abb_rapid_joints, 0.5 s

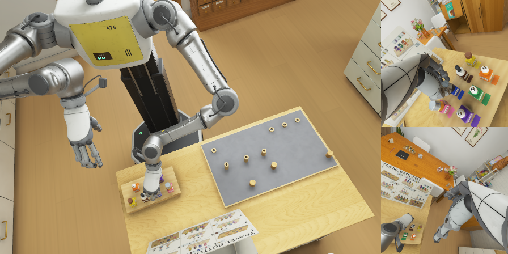R joints 99 42 -65 104 -109 94 -98, 562 10 548, 0 0 -100, 100 0 0, 104, tips 9 -10 133, 25 112 135, 7 113 135, -11 113 131. L joints 42 38 -81 104 9 -63 81, 573 73 104, 0 -1 -100, -98 22 0, 15, tips 16 -32 134, 26 -64 135, 5 -64 135, -11 -46 60. Torso joints 878. Base. Camera 951 365 1253, -51 -9 -86, 5 99 -13
T_ROB_R: MoveAbsJ [99.3,41.8,-65.2,104.1,-109.1,93.7,-98.4], vmax, fine, tool0;
T_ROB_R: g_MoveTo 103.7;
T_ROB_R: Set_thumb [8.8,-10.0,133.1];
T_ROB_R: Set_index [24.9,112.2,134.9];
T_ROB_R: Set_middle [6.5,112.7,135.3];
T_ROB_R: Set_ring [-11.4,113.1,131.3];
T_ROB_L: MoveAbsJ [41.6,37.6,-81.2,104.2,8.8,-63.1,81.0], vmax, fine, tool0;
T_ROB_L: g_MoveTo 15.4;
T_ROB_L: Set_thumb [15.5,-32.3,134.2];
T_ROB_L: Set_index [25.9,-63.8,135.4];
T_ROB_L: Set_middle [5.5,-64.1,134.8];
T_ROB_L: Set_ring [-10.7,-46.3,59.9];
Set_torso [877.5];
Set_base [0.0,0.0,0.0];

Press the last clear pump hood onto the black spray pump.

T_ROB_R: MoveAbsJ [99.3,41.8,-65.2,104.2,-109.0,93.8,-98.3], vmax, fine, tool0;
T_ROB_L: MoveAbsJ [42.3,38.3,-80.6,106.0,10.0,-64.4,80.6], vmax, fine, tool0;
T_ROB_L: g_MoveTo 23.6;
T_ROB_L: Set_thumb [15.3,-27.8,134.3];
T_ROB_L: Set_index [26.0,-69.4,135.7];
T_ROB_L: Set_middle [5.5,-69.7,135.2];
T_ROB_L: Set_ring [-10.7,-45.9,60.5];
Set_base [0.0,-0.1,0.0];
